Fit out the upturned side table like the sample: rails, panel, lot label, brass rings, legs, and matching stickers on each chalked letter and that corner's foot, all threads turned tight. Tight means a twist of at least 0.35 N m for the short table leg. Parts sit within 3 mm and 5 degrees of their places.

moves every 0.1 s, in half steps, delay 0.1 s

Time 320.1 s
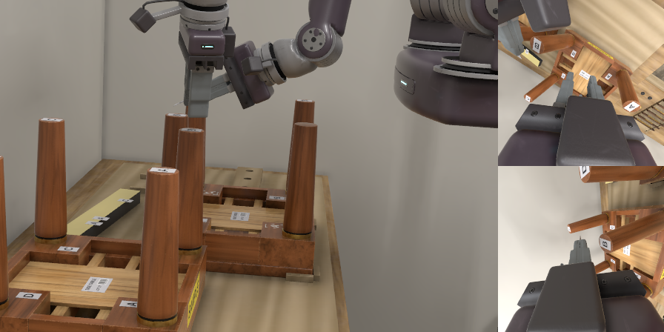C513 R479552587412545518545589497000e548463598 L482551551494596528523528407029e532444542

R513496486499500502500
hold
hold
hold
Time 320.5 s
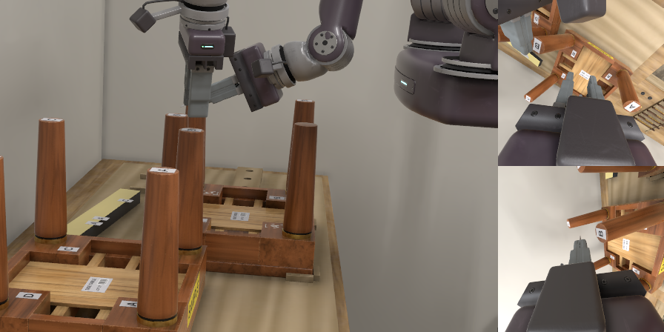C513 R481552583412543518544590496000e551464595 L482551551494596528523528407029e532444542

hold
hold
R502498506 L503496503
L503496505
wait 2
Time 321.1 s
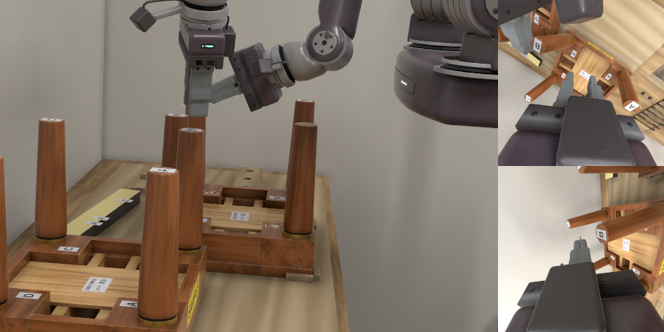C513 R481552584412544518544590496000e551464595 L482551551494596528523528407029e533444543

hold
hold
B500495500
B500486500
